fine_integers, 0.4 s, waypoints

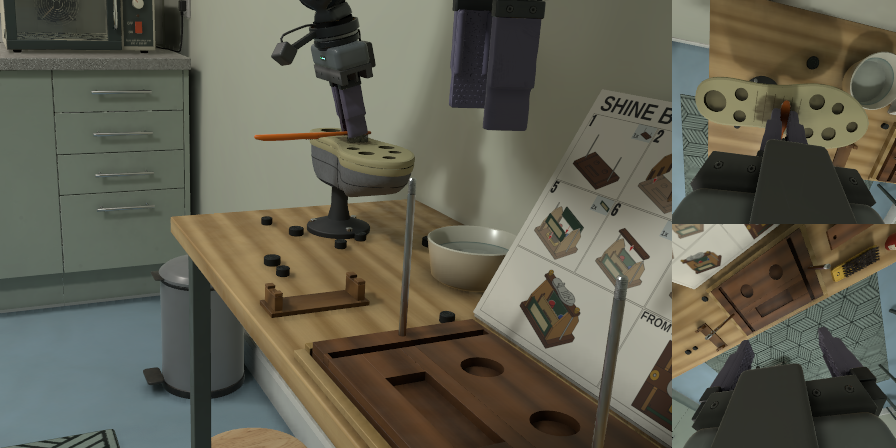R 299 -178 291, 0 0 -100, 0 -100 0, 94. L 268 401 174, 24 9 -97, 32 -95 -1, 12. Base. Camera 137 -757 367, 9 96 -28, 100 -8 4
29892,-17824,29129,-31410,3,-1,9400,26831,40142,17386,-30272,-4986,-3937,1173,0,0,0

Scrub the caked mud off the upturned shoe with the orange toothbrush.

29881,-17899,29121,-31416,2,-1,9400,27429,38149,17185,-30340,-4974,-3979,47,-15,-6,1
